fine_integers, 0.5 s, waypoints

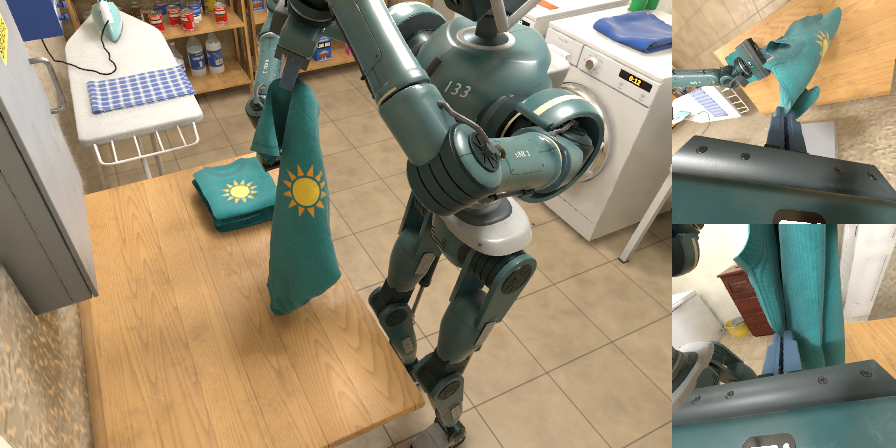R 355 -61 303, -8 96 -26, 100 9 1, 2. L 400 5 564, 17 -36 -92, 62 76 -18, 3. Base. Camera 641 690 928, -31 -67 -68, -91 42 0
35499,-6089,30275,-13202,-14528,-10259,240,40012,478,56352,8982,26744,-4256,257,0,0,0

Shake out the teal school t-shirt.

36024,-7605,32037,-13966,-15325,-9641,0,40440,2049,56203,4128,28651,-5092,477,11,-5,-1
